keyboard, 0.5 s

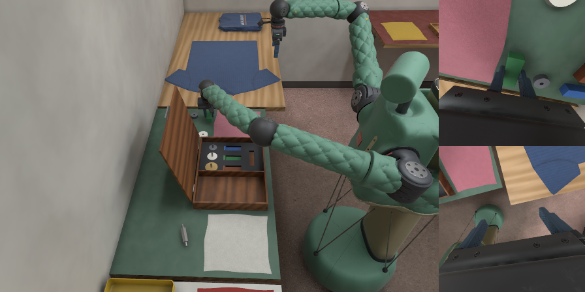R 263 839 1546, 0 100 0, 5 0 100, 110. L -91 1149 1407, 0 98 19, -100 0 -1, 29. Base. Camera 1189, -2 70 71, 100 3 0

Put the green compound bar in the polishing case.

R> s1 L> d30 r47 s80 q21 x10
